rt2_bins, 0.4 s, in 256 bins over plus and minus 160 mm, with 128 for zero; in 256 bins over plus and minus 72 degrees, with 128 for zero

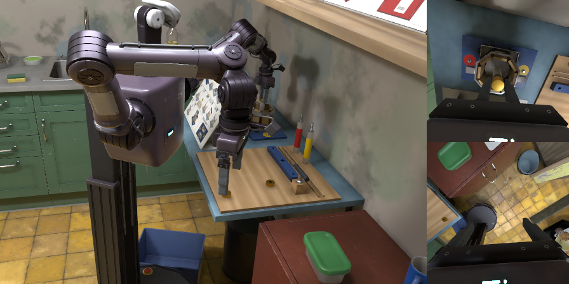R 406 -311 344, 0 0 -100, 0 -100 0, 110. L 298 719 157, 0 0 -100, 61 -79 0, 27. Base. Camera 586 -1090 842, -25 85 -46, 95 30 5

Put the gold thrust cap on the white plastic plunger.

0 128 128 128 128 128 128 0 128 129 118 128 128 128 218 128 128 128
